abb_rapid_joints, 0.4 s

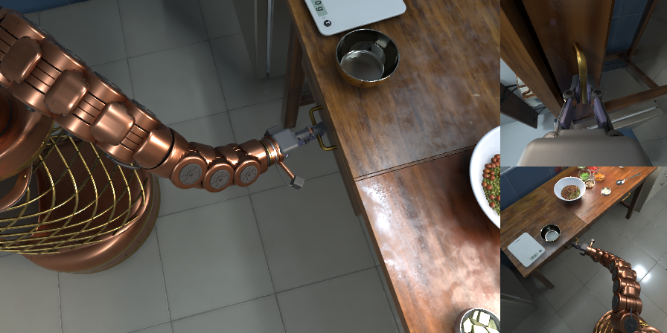R joints -4 24 29 17 94 18 -56, 807 -193 36, 93 25 -25, -26 0 -97, 9. Torso joints 424. Camera 577 -530 856, 6 33 -94, 97 -24 -3
MoveAbsJ [-3.9,24.0,29.1,17.1,94.3,17.9,-56.5], vmax, fine, tool0;
g_MoveTo 9.0;
Set_torso [424.1];

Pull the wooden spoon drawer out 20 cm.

MoveAbsJ [9.9,20.7,31.3,23.7,89.1,16.9,-77.5], vmax, fine, tool0;
g_MoveTo 0.8;
Set_torso [424.9];
